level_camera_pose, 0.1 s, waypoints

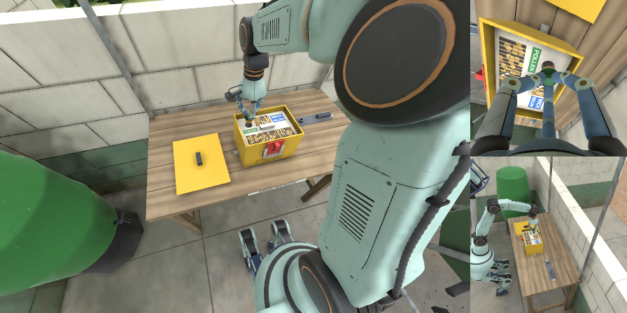R 55 413 455, 0 100 0, -9 0 100, 12, tips 0 -14 146, 12 7 147, -12 7 146. Base. Camera 602, 0 84 54, 100 0 0
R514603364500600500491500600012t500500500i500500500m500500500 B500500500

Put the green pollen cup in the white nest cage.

R514604364500600500491500600000t500511495i487491492m512493493
